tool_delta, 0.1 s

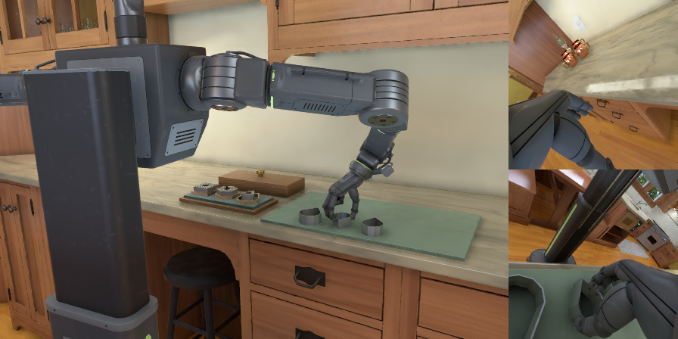R 222 369 1045, 0 100 0, -98 0 -18, 40, tips 13 13 104, 20 66 105, 6 66 105, -8 34 53, -17 33 48. L -647 202 1335, 0 100 0, 33 0 -94, 81, tips 13 10 103, 18 -89 104, 3 -90 105, -11 -90 102, -24 -88 86. Base. Camera 403, -1 22 98, 100 3 0

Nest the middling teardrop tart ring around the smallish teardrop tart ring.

R500500488500500500485t501524494i499487498m500487497r500500498l500500499 L500500500 B500500500
